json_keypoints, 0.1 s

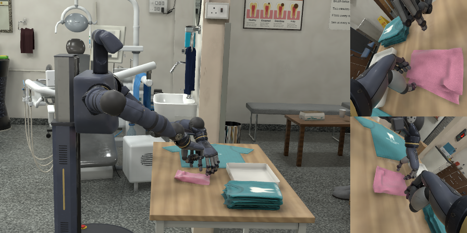R 484 -263 94, 11 13 -98, 64 75 17, 0, tips 21 44 80, 17 47 124, 6 44 74, -10 40 66, -22 39 60. L 550 -149 30, 0 0 -100, -50 87 0, 43, tips 15 -18 124, 21 -76 125, 4 -76 125, -13 -77 122, -28 -79 109. Base. Camera 378 -2135 705, 1 98 -21, 100 -1 3
{"right": {"points": [470.2, -279.4, 211.7, 477.3, -270.9, 91.8, 490.1, -255.9, 95.3], "thumb": [20.7, 44.3, 80.1], "index": [17.3, 47.0, 124.2], "middle": [6.4, 43.5, 74.3], "ring": [-10.0, 40.4, 66.4], "little": [-22.4, 38.8, 59.8]}, "left": {"points": [550.7, -148.2, 149.7, 534.5, -121.1, 29.6, 566.3, -176.1, 29.7], "thumb": [15.1, -17.5, 124.4], "index": [20.7, -76.2, 125.1], "middle": [4.0, -75.9, 125.2], "ring": [-12.6, -77.0, 121.8], "little": [-27.6, -78.8, 109.1]}, "base": [0.0, 0.0, 0.000]}

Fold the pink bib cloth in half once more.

{"right": {"thumb": [21.6, 44.4, 80.6], "index": [16.9, 48.6, 125.1], "middle": [6.5, 43.4, 74.5], "ring": [-10.1, 40.1, 66.7], "little": [-21.8, 39.2, 59.5]}, "left": {"points": [549.9, -148.7, 148.0, 533.6, -121.5, 27.9, 565.5, -176.7, 28.0], "thumb": [14.9, -16.8, 124.9], "index": [20.7, -75.9, 125.2], "middle": [4.0, -75.2, 124.7], "little": [-27.5, -78.6, 109.2]}}
